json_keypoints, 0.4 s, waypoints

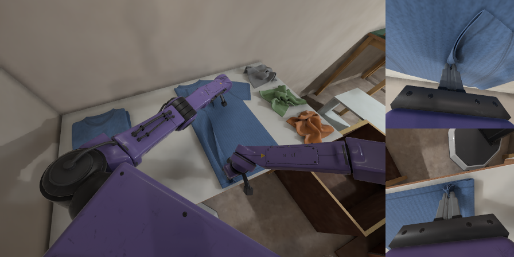R 339 -34 825, -1 0 -100, -77 64 0, 4. L 734 258 825, 33 41 -85, -78 63 0, 3. Base. Head 29 57. Camera 111 33 1471, 47 26 -84, 48 -88 0
{"right": {"points": [340.0, -34.1, 944.6, 348.4, -41.8, 824.5, 330.1, -26.7, 824.6]}, "left": {"points": [694.1, 208.3, 927.0, 724.9, 264.8, 825.0, 742.7, 250.2, 825.0]}, "base": [0.0, 0.0, 0.000], "head": [0.499, 1.001]}

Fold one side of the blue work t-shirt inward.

{"right": {"points": [339.9, -33.8, 944.5, 354.6, -47.2, 824.6, 324.8, -22.6, 824.5]}, "left": {"points": [694.3, 208.3, 925.8, 719.2, 269.5, 823.8, 748.7, 245.5, 823.7]}}
